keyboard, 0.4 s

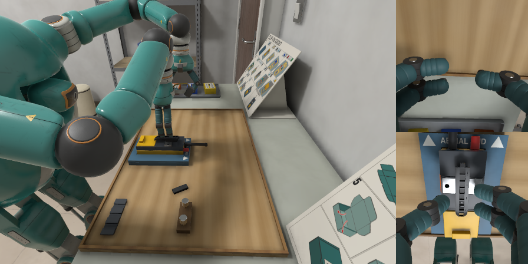R -98 329 539, 0 100 0, 4 0 -100, 25, tips 0 -22 146, 12 21 146, -12 21 147. L -63 314 777, 0 100 0, -100 0 3, 25, tips 0 21 129, 12 -20 131, -12 -20 130. Base. Camera 430, -1 54 84, 100 2 0

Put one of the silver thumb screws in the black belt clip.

R> d8 r6 s38 q16 x1
